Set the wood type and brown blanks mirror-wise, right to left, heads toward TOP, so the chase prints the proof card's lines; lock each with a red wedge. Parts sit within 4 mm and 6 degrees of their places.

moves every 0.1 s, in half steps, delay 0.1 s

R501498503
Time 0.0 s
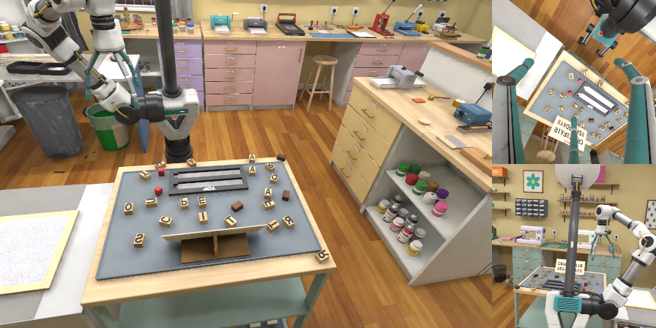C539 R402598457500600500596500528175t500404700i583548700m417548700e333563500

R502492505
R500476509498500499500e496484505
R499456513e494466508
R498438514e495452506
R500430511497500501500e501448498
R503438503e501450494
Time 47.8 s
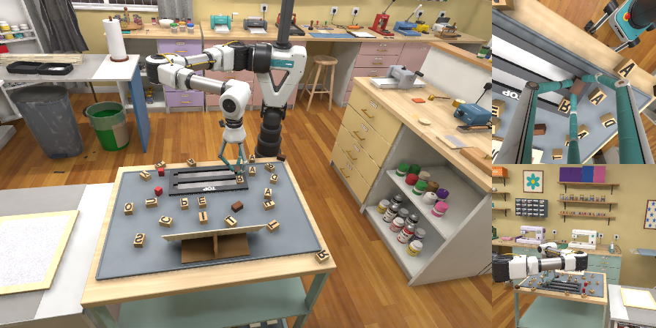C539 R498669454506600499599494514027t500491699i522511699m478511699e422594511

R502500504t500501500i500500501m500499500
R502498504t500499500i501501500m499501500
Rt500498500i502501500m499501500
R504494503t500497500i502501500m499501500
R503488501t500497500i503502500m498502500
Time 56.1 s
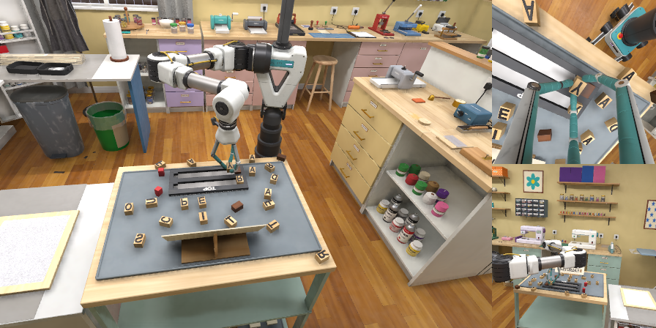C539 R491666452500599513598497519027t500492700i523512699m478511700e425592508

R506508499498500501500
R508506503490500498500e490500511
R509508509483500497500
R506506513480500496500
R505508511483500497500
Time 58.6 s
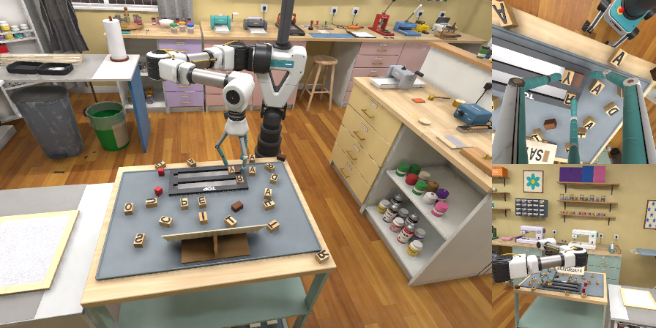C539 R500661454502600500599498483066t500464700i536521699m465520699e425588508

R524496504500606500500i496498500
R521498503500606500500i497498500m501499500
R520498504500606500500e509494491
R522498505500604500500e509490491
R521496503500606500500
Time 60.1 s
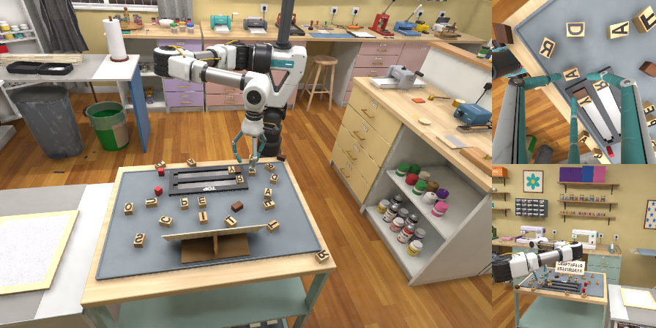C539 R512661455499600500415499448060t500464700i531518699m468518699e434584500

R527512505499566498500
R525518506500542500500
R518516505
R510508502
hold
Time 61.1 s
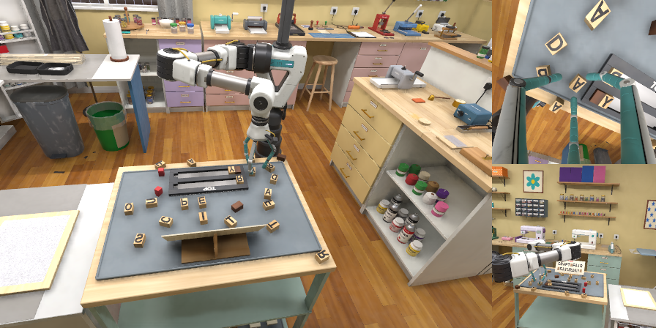C539 R518668456500600500401500487054t500467700i529517699m470517699e437586497

Rt500505500i496497500m504498500
R504502503t500505500i496497500m504498500
Rt500505500i496497500m504498500
Rt500505500i496498500m504498500
Rt500505500i496498500m504498500
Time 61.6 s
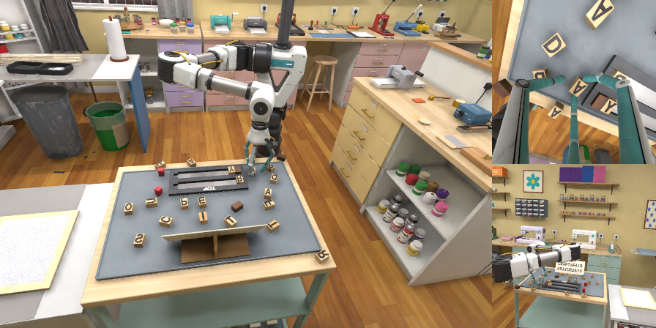C539 R518670455500600500401500487041t500475700i524513699m476514699e437587497

Rt500505500i500501500m499500500
Rt500505500i500501500m499500500
Rt500505500
Rt500505500
Rt500505500
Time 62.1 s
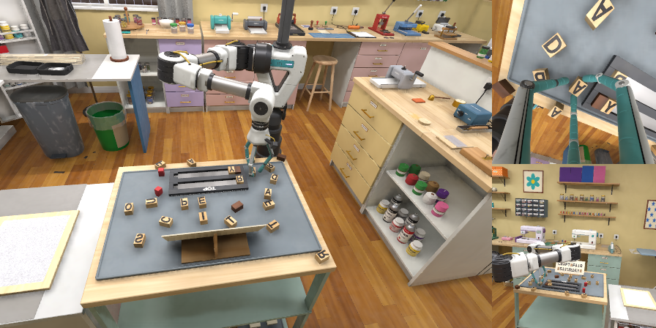C539 R518670455500600500401500487036t500483700i524514700m475514700e437587497

Rt500505500
Rt500505500
Rt500505500
Rt500505500
Rt500505500
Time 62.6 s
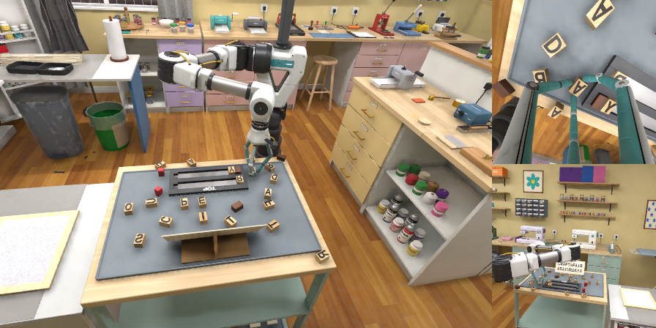C539 R518670455500600500401500487030t500491700i524514700m475514700e437587497

Rt500505500
Rt500503499i495497499m506497499
Rt500505498i491494498m510495498
hold
R501494502i491496498
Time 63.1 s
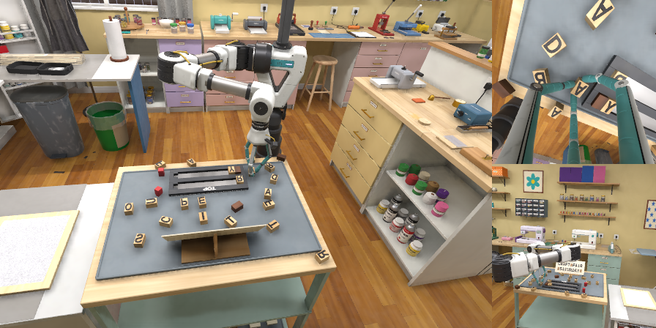C539 R518670455500600500401500487024t500496699i522512700m477512700e437587497

R498476501t500504498
R492456502500496500500i491498498
R485448501498472501500
R476452500498444501500
R471464499497416499500e471488527
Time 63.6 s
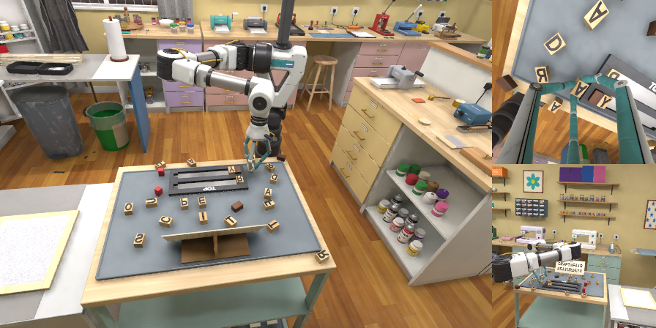C539 R516664455500600499402500478023t500497698i522512700m477512700e435584500

R466472498497402499500
R466480498496396500500
R467486500496394500500
R468492498497394499500
R468492498496394497500t500503499i492496498e470510530
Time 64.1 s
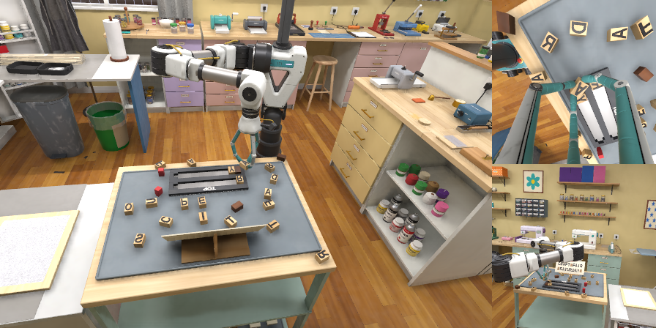C539 R508659454502600497444499417023t500497698i522512700m477512700e429585505

R470494497498394496500
R471496499498394496500
R471498499498394496500
R470498497500394496500
R470496497500392496500e485508516
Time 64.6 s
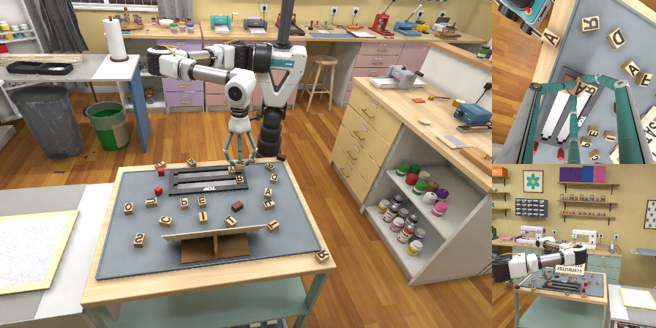C539 R501659453507600499522498402023t500497698i522512700m477512700e424587510

R470498497501392497500
R470498497501394497500
R469498495501394497500
R469500495503394496500
R467500496504394498500e501506497
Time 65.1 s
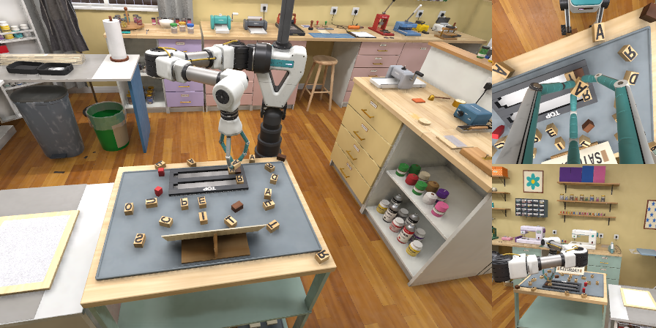C539 R494659452508599506586497450023t500497698i522512700m477512700e422590512

R465502497504400498500e503504496
R464504495502408499500e503504496
R465512497503432501500
R468518498501458502500
R479514499501480502500
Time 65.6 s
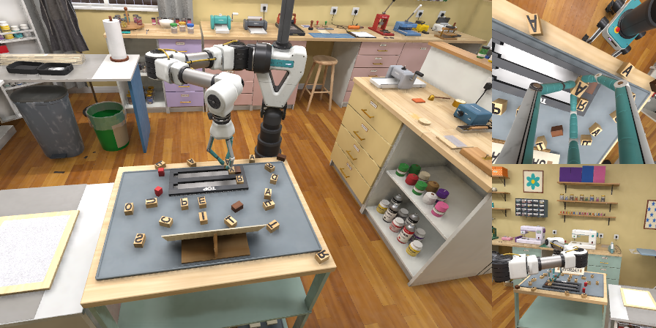C539 R485660452502599513599496514023t500497698i522512700m477512700e423591511

hold
hold
hold
hold
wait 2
R501510502499498498500
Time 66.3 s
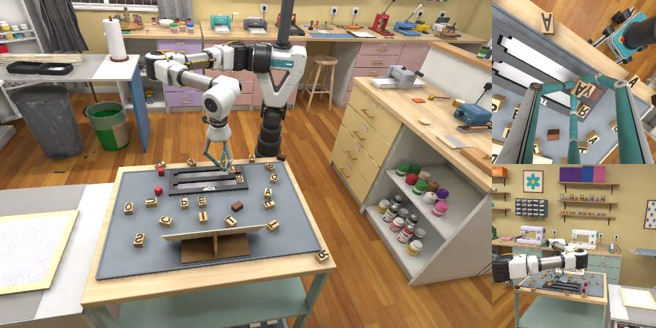C539 R483662451501599513598496520023t500497698i522512700m477512700e422591511

R502522504500498496500
R502528504500498496500
R505524502
R506514499
R508506498497500499500
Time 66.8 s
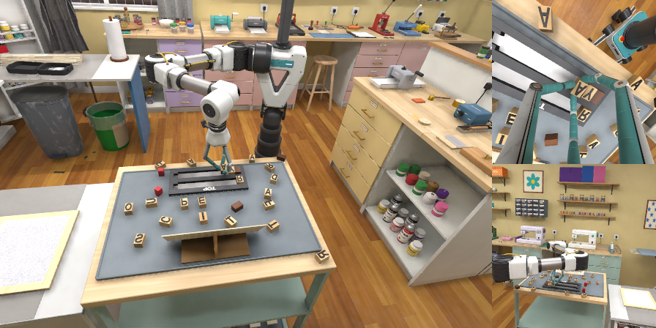C539 R484667451503599513598494521023t500497698i522512700m477512700e422594512

R508506503490500498500
R507508510483500497500
R506510513481500498500
R505508511483500497500
hold
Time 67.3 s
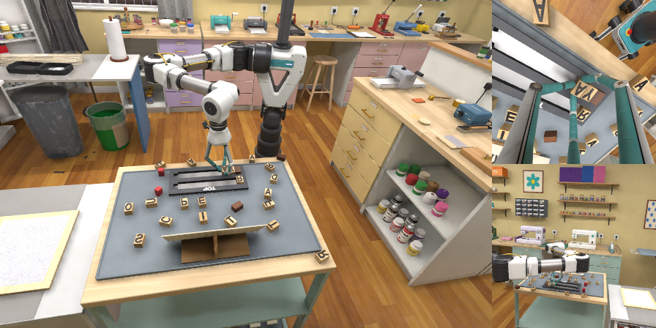C539 R485669452505600502597494522023t500497698i522512700m477511699e418596517

hold
R504504503
hold
hold
R504492503
R501480502503500501500
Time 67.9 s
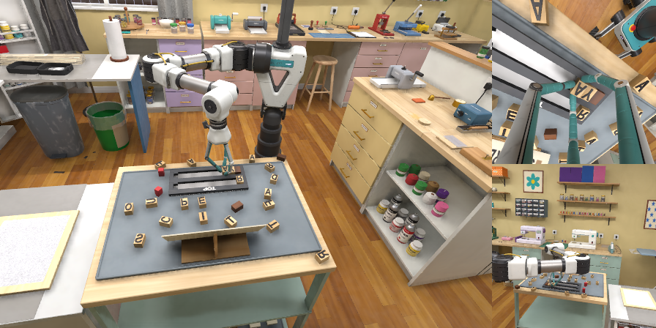C539 R485669452506600501597494522023t500497699i521512699m477511699e417596518

R496464497513500505500t500502500m510498498
R490454494525500506500
R492464493522498505500
Rm509498498
R501492502i491497498
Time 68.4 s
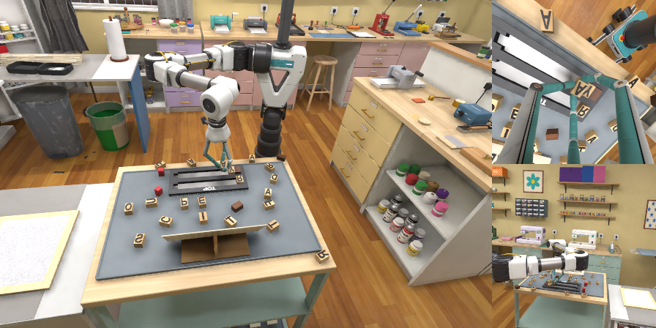C539 R483663451503599513597494522023t500496699i522511700m477511699e422593512

hold
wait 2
Rm508497498
hold
hold
R503510501501504502500e500498500
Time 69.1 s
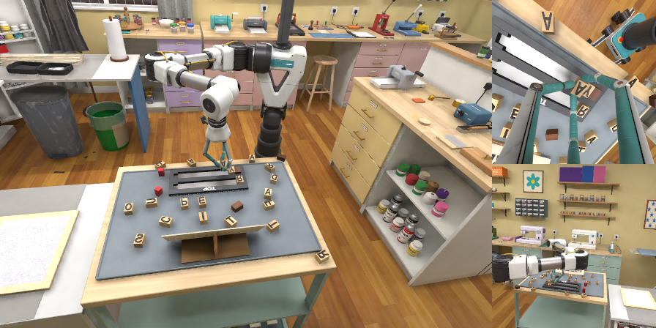C539 R483662451503599513597494522023t500496699i522511700m477511699e422592512

R504522503502508504500
R505526502
R508524503
R509514500499502503500
R508506498498500501500
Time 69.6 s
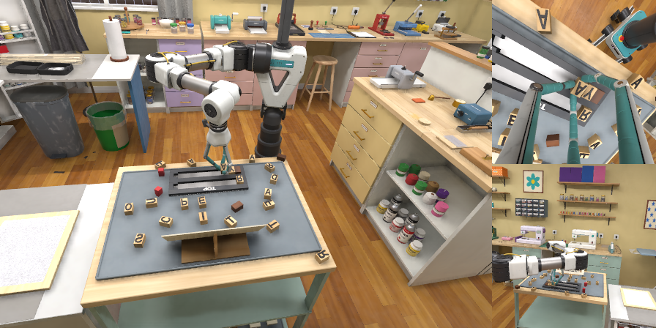C539 R484667452502599514598496518023t500496699i522511700m477511699e422593511

R507504501491500500500
R508508507483500497500
R506510513480500496500
R506508513483500497500i490498497
hold
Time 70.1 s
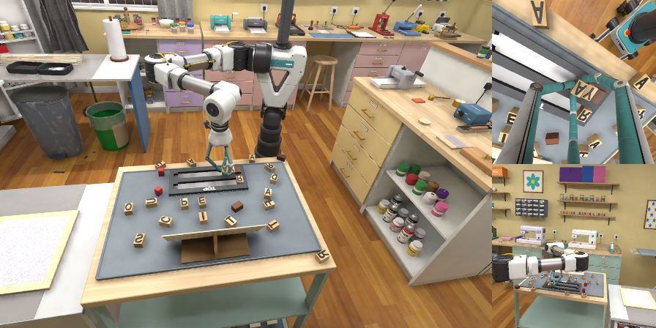C539 R485669452503600505598496518023t500496699i522511700m477510699e419595515

R504506505496500500500
Ri491497498m509500499
hold
hold
R502492504
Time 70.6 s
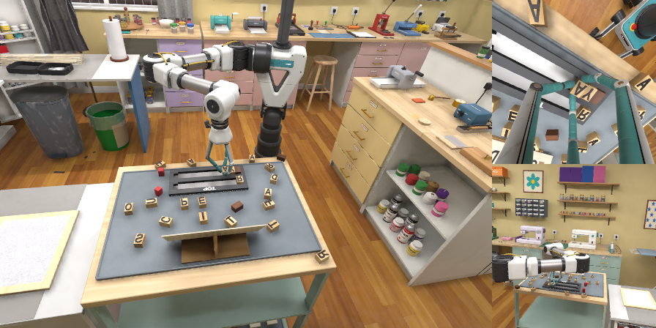C539 R485669452504600501598496519023t500496699i521511699m477509699e418595516

R501480502503500501500
R496464497513496505500
R490454494524494509500m510499498
R493464494523494507500
R498480496513496505500
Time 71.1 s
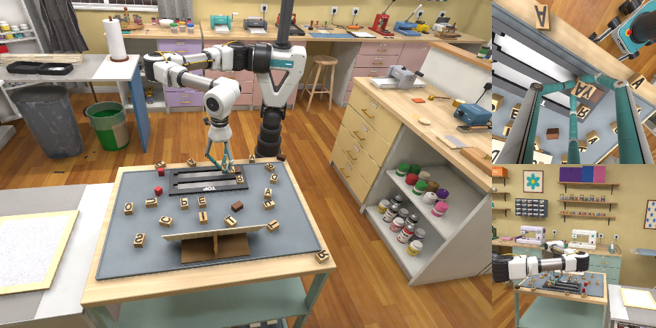C539 R484663452501600510598497520023t500497699i522511699m477512699e422592512

hold
hold
R501498502m509497498
hold
hold
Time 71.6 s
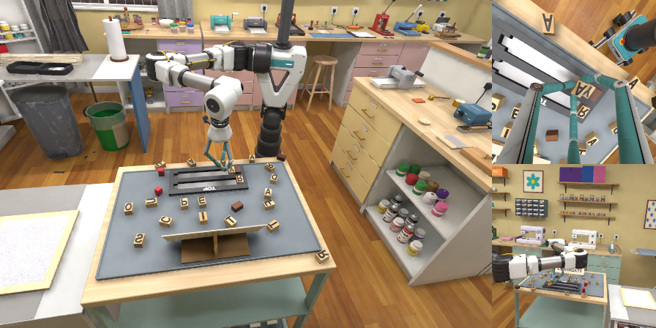C539 R483662451499599513598498522023t500497699i522511699m477512699e423592511

hold
Ri491498498
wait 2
R502510504497506499500
R502522504497512499500
R504528503497512499500
R505522502
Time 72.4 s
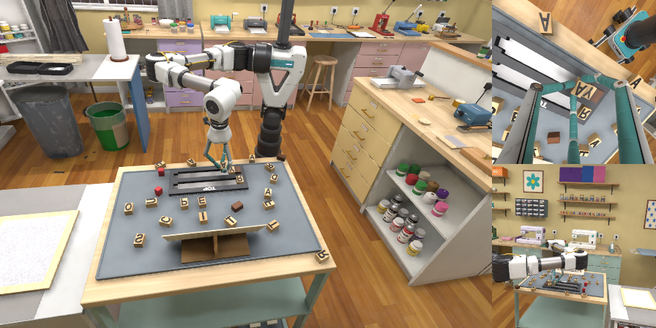C539 R483665452500599512599497517023t500497699i522511699m477512699e422593511

R509514500
R508506498
R508506503491500500500e492500511
R508508507483500497500i490499498
R506508513480500496500
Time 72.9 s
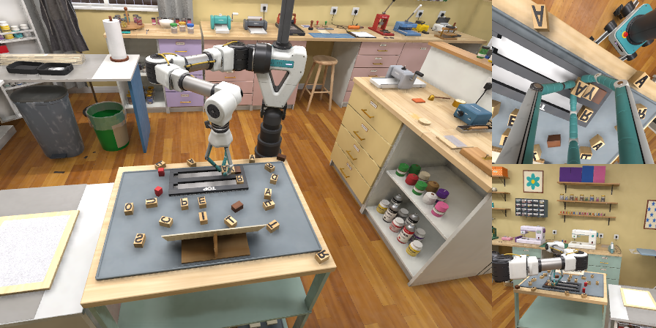C539 R484668451501600508599498516023t500497699i522511699m477511699e421594513

R505508511483500497500
R505506506490500498500i491498498
hold
R504504503i491498498
hold
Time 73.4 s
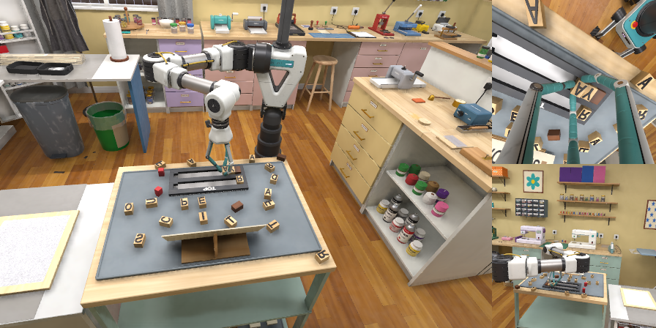C539 R485669452503600500599497516023t500496699i521511699m477510699e418595517

hold
R504492503
R501480502503498501500
R494464496514496502500
R489456492523492502500
R492464493523494502500
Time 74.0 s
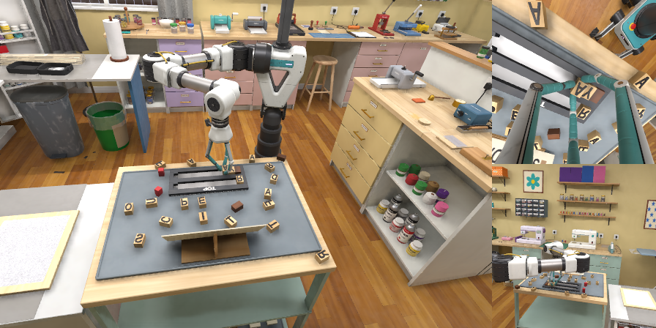C539 R484665452502600505598497517023t500497699i521511699m477511699e420593514

hold
hold
Rm510499497
hold
hold
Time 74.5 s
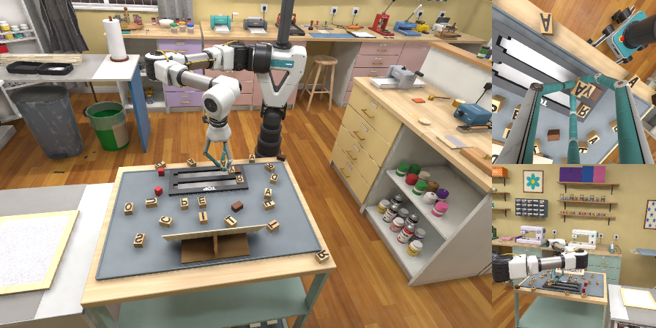C539 R483662451501599513598496519023t500497699i521511699m477511699e422592512

R501496502
R502494504
hold
hold
R503496501
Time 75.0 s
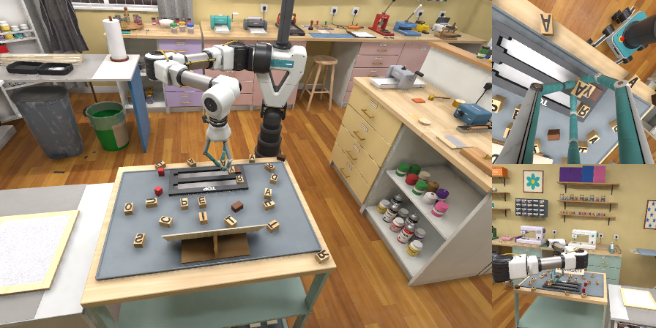C539 R483662452501599513598496519023t500497699i522512699m477512699e422591512

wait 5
R503510501499502503500
R504520500500504504500m509498498
R505526502
R507522501
R507514501500502500500
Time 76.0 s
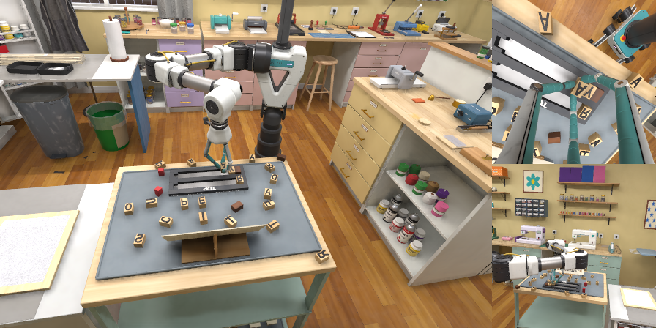C539 R483665451500599513598498517023t500497699i521512699m477512699e423593511

R508506498497502499500
R507504501490500498500
R508508507483500497500e481502525
R506508513481500498500
R505506511483500497500t500501500i492499499m507499499
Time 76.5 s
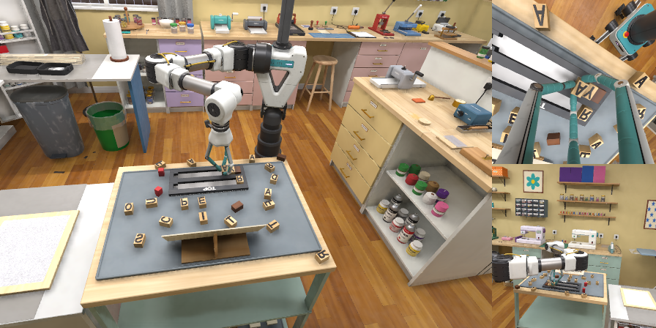C539 R485668451501600507599498517023t500497699i522512699m477512699e420594514

hold
hold
Ri492498498m508498498
hold
hold
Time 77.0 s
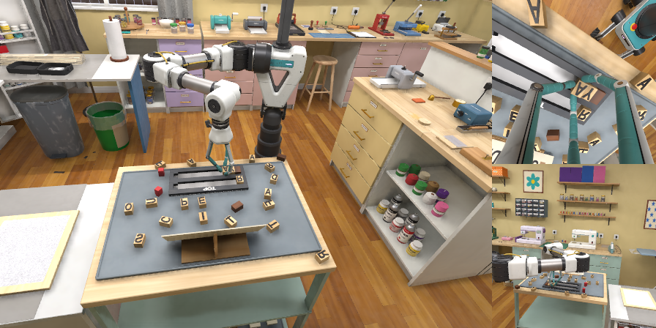C539 R485669452502600501598497517024t500497700i522512700m476512699e418594516

Ri496499499m504499499
Rt500501500i500500501m500500501
R504496503t500499500i501501500m499501500
R504494503t500498500i502501500m499501500
R503492501t500497500i502502500m498501500
R503486501t500497500i502502500m498502500
R501478502t500487500i506504500m493505500
R505470502t500477500i510506500m489507500
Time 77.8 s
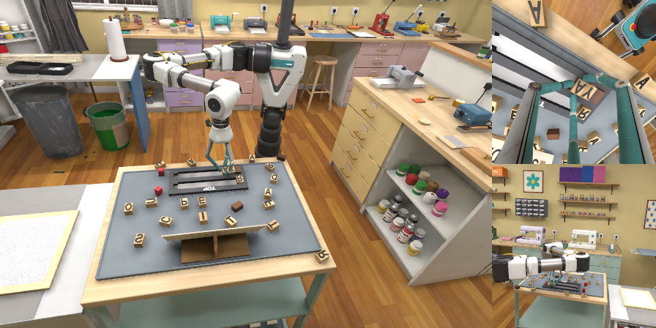C539 R485667452502600501598497517034t500491700i526515700m473514700e419594516

R518466500t500474500i514508500m486509500
R536466496500496500500t500482500i510506500
R557472493498474501500i504503500m496503500
R571480491499448503500i499500500m501500500
R575488491499422503500i497498500m503499500
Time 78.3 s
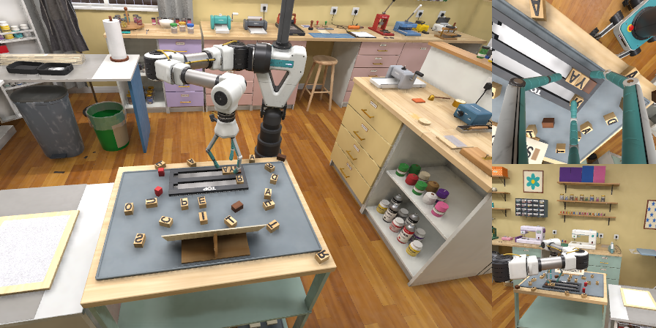C539 R493661451502600501595498531071t500464700i538522700m460523700e423591511

R574494492501408502500i496497500m504498500e542496453
R569498492500400500500i496497499m504498500e540498459
R565498491500398500500i496498499m504498500e539500461
R561498493499396498500m504498500e538506464
R559498494497396499500m504498500e537508467
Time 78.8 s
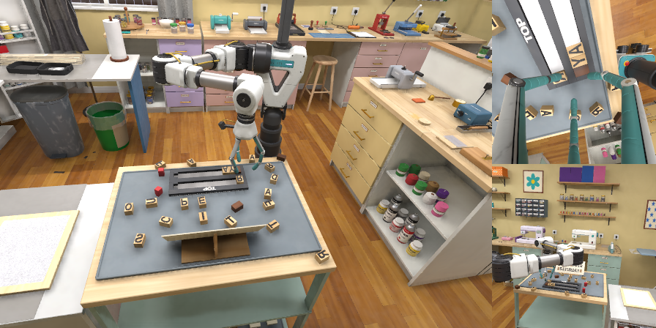C539 R508660449500600502549498587063t500464700i533519699m465520700e433591500

R556498493497396499500e536506469
R556498493498396501500e535502472
R557498495500396500500
R559498494500396500500
R561498493499398498500
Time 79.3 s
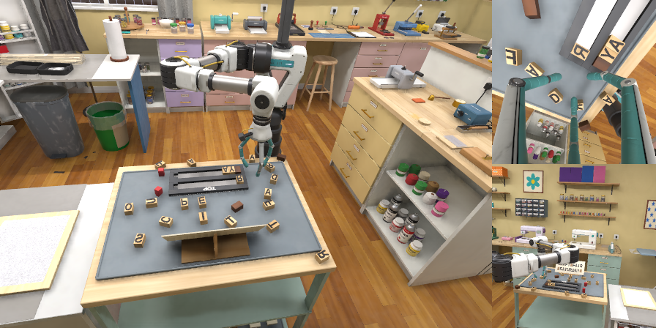C539 R520660447499600501471499596061t500464700i532519699m468519700e442591493

R563500492497398499500
R567502492497404499500e544506472
R567506492499414498500e547504473
R561514493499438498500
R548520495500462500500
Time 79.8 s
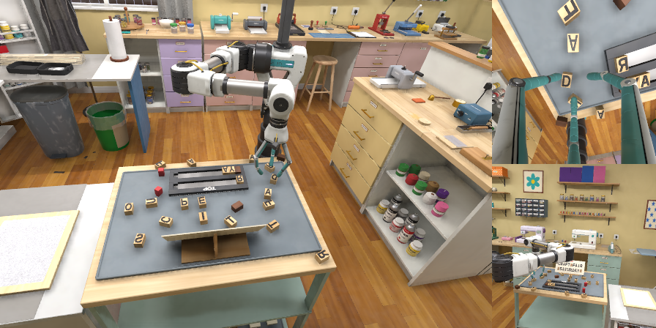C539 R534662445500600500417500555061t500464700i532519699m468519700e453593487

R530518499500482500500
hold
hold
hold
R505508502498496501500
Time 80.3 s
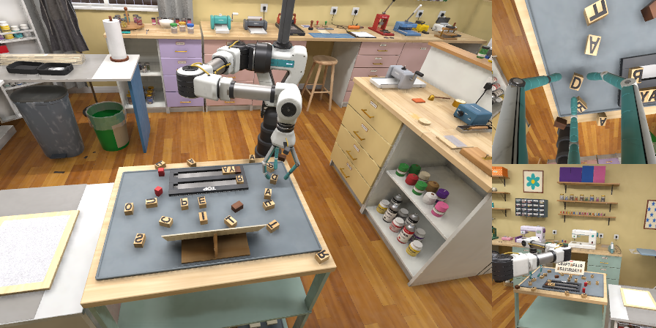C539 R538664444500600501412500548061t500464700i532519699m468519700e456594485

R512518501498492501500
R512526501
R507526501
R501520502
R501512502
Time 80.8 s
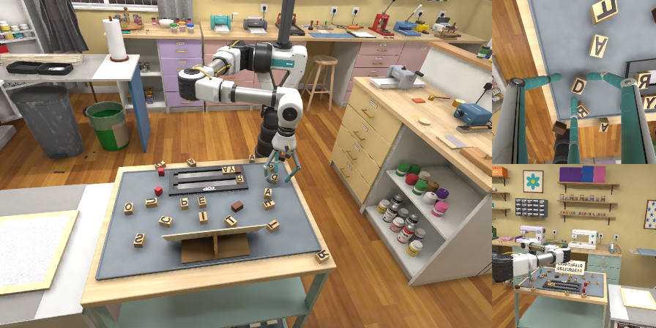C539 R539669444499600500411500545061t500464700i532519699m468519700e457597485

hold
R504502503
hold
hold
hold
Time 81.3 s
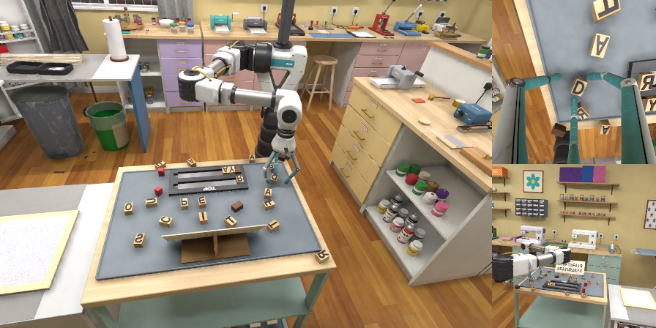C539 R539670444500600500411500545061t500464700i532519699m468519700e457598485

Rt500503500i498499500m503498500
Rt500505500i496498500m505497500
Rt500505500i496498500
Rt500505500i496498500m505497500
Rt500505500i496498500m505497500
Rt500506500i496497500m505497500
Rt500505500i496497500m505497500
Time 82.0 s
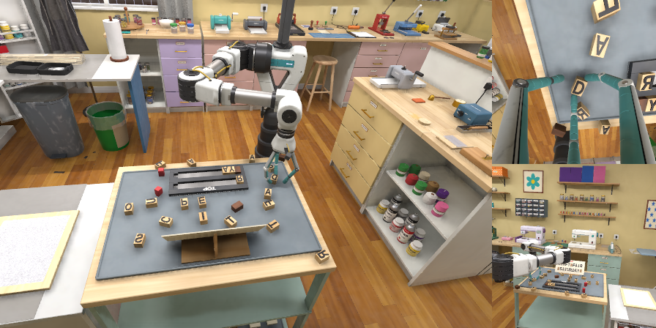C539 R539670444500600500411500545045t500472700i526516699m476514700e457598485

Rt500505500i496498500m505497500
Rt500505500i500501500m501500500
Rt500505500i500501500
Rt500505500
Rt500505500m501500499
